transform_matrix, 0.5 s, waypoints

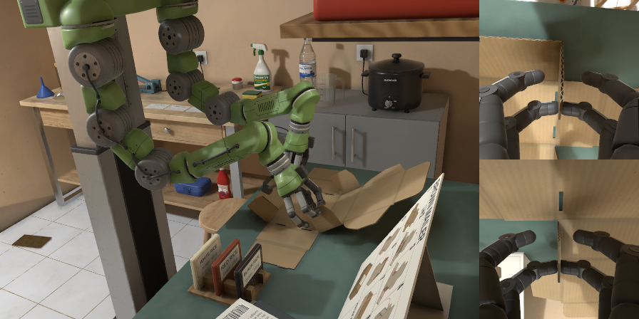R 612 -99 55, 57 0 -82, 0 100 0, 42, tips 18 -34 141, 18 24 139, -18 6 131, -18 -8 131. L 476 114 56, -16 0 -99, 0 100 0, 41, tips 19 32 140, 18 -25 140, -18 -6 130, -18 8 129. Base. Camera 911 -1050 672, -43 81 -41, 90 43 -9
right matrix: -0.819 0.003 0.574 0.612 0.001 1.000 -0.003 -0.099 -0.574 -0.001 -0.819 0.055; gripper: 0.042; thumb: 0.018 -0.034 0.141; index: 0.018 0.024 0.139; middle: -0.018 0.006 0.131; ring: -0.018 -0.008 0.131
left matrix: -0.987 0.000 -0.161 0.476 0.000 1.000 -0.001 0.114 0.161 -0.001 -0.987 0.056; gripper: 0.041; thumb: 0.019 0.032 0.140; index: 0.018 -0.025 0.140; middle: -0.018 -0.006 0.130; ring: -0.018 0.008 0.129
base: 0.000 0.000 0.000

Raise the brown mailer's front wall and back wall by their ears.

right matrix: -0.899 -0.004 0.437 0.595 -0.006 1.000 -0.004 -0.099 -0.437 -0.007 -0.899 0.052; thumb: 0.018 -0.033 0.140; index: 0.018 0.026 0.141; middle: -0.018 -0.015 0.113; ring: -0.018 0.015 0.112
left matrix: -0.985 -0.003 -0.170 0.487 -0.003 1.000 -0.001 0.114 0.170 0.000 -0.985 0.044; gripper: 0.042; thumb: 0.019 0.033 0.140; middle: -0.018 0.016 0.114; ring: -0.018 -0.011 0.117
